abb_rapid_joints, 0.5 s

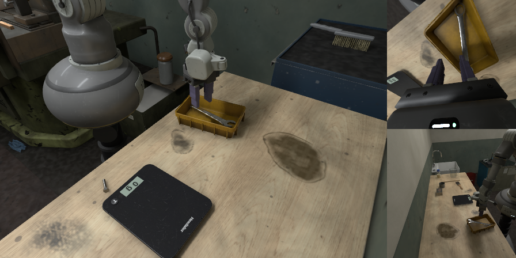R joints 33 34 2 128 -5 17 36, 353 -195 109, 1 -1 -100, 89 46 0, 38. Torso joints 276. Camera 238 -812 528, 11 75 -65, 99 -15 -1
MoveAbsJ [32.6,34.3,2.0,128.1,-5.3,16.8,36.4], vmax, fine, tool0;
g_MoveTo 38.2;
Set_torso [275.7];

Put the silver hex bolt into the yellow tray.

MoveAbsJ [56.2,32.2,3.7,134.3,-7.7,13.5,20.6], vmax, fine, tool0;
